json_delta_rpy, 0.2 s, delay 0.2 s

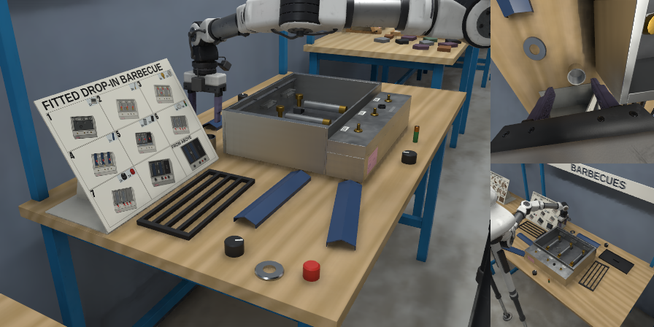R 893 58 98, -1 9 -100, -100 -5 0, 69. Base. Camera 149 1122 543, 46 -79 -42, -87 -49 -2

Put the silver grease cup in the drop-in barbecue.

{"arm": {"position": {"x": -1.0, "y": 3.1, "z": -17.2}}}
